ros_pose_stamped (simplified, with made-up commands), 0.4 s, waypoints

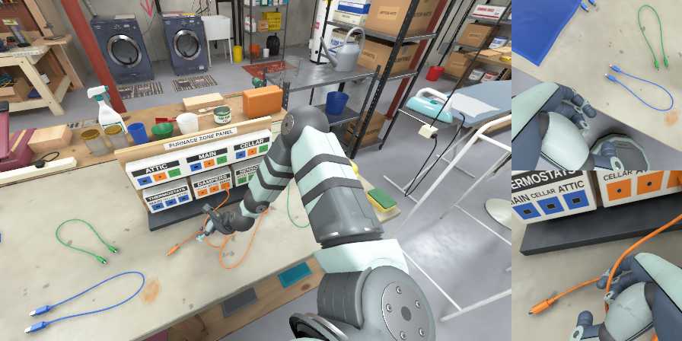R 504 -169 64, 27 79 -55, 68 -56 -47, 20, tips 13 17 91, 14 62 92, 5 37 63, -8 33 56. L 461 331 345, -21 -78 -59, -58 -39 72, 22, tips 13 -15 91, 14 -63 91, 5 -37 63, -8 -34 56. Base. Head -43 43. Camera 115 -56 685, 53 -50 -68, -68 -73 0
right_pose: {position: {x: 0.5043, y: -0.1687, z: 0.0640}, orientation: {x: -0.837, y: -0.276, z: -0.287, w: 0.376}}
right_gripper: {position: 0.0202}
right_thumb: {thumb_x: 0.0133, thumb_y: 0.0167, thumb_z: 0.0909}
right_index: {index_x: 0.0137, index_y: 0.0620, index_z: 0.0917}
right_middle: {middle_x: 0.0053, middle_y: 0.0370, middle_z: 0.0629}
right_ring: {ring_x: -0.0084, ring_y: 0.0333, ring_z: 0.0558}
left_pose: {position: {x: 0.4607, y: 0.3312, z: 0.3452}, orientation: {x: 0.831, y: -0.319, z: 0.050, w: 0.452}}
left_gripper: {position: 0.0218}
left_thumb: {thumb_x: 0.0132, thumb_y: -0.0155, thumb_z: 0.0907}
left_index: {index_x: 0.0136, index_y: -0.0630, index_z: 0.0914}
left_middle: {middle_x: 0.0052, middle_y: -0.0368, middle_z: 0.0629}
left_ring: {ring_x: -0.0085, ring_y: -0.0338, ring_z: 0.0558}
base: {forward: 0.0000, left: 0.0000, turn_left: 0.000}
head: {pan: -0.750, tilt: 0.751}

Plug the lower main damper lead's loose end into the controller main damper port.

right_pose: {position: {x: 0.5130, y: -0.1374, z: 0.0621}, orientation: {x: -0.829, y: -0.400, z: -0.263, w: 0.289}}
right_gripper: {position: 0.0203}
right_thumb: {thumb_x: 0.0133, thumb_y: 0.0165, thumb_z: 0.0908}
right_index: {index_x: 0.0133, index_y: 0.0620, index_z: 0.0916}
right_middle: {middle_x: 0.0054, middle_y: 0.0370, middle_z: 0.0630}
right_ring: {ring_x: -0.0084, ring_y: 0.0333, ring_z: 0.0557}
left_pose: {position: {x: 0.4608, y: 0.3305, z: 0.3454}, orientation: {x: 0.831, y: -0.319, z: 0.050, w: 0.453}}
left_gripper: {position: 0.0217}
left_thumb: {thumb_x: 0.0132, thumb_y: -0.0152, thumb_z: 0.0909}
left_index: {index_x: 0.0129, index_y: -0.0630, index_z: 0.0915}
left_middle: {middle_x: 0.0057, middle_y: -0.0365, middle_z: 0.0620}
left_ring: {ring_x: -0.0088, ring_y: -0.0332, ring_z: 0.0563}
base: {forward: 0.0002, left: -0.0002, turn_left: 0.001}
